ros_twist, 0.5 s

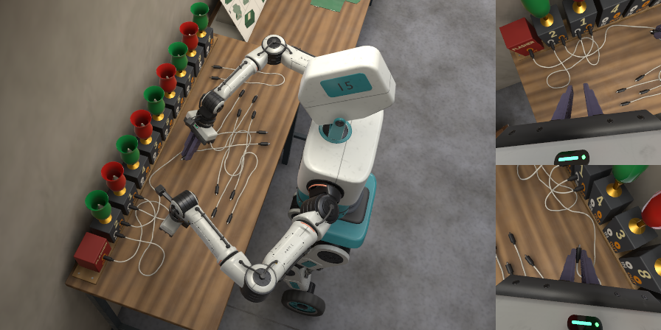R 560 43 89, 28 38 -88, 81 -59 1, 13. L 490 359 178, 27 -7 -96, -24 -97 0, 26. Base. Camera 103 968 1804, 12 -48 -87, -96 -29 3

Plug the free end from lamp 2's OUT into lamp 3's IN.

right_twist: {linear: {x: 0.093, y: 0.026, z: -0.023}, angular: {x: 0.01, y: 0.00, z: -1.37}}
right_gripper: {position: 0.000}
left_twist: {linear: {x: 0.000, y: 0.000, z: 0.000}, angular: {x: 0.00, y: 0.00, z: 0.00}}
left_gripper: {position: 0.026}
cmd_vel: {linear: {x: 0.000, y: 0.000}, angular: {z: 0.000}}
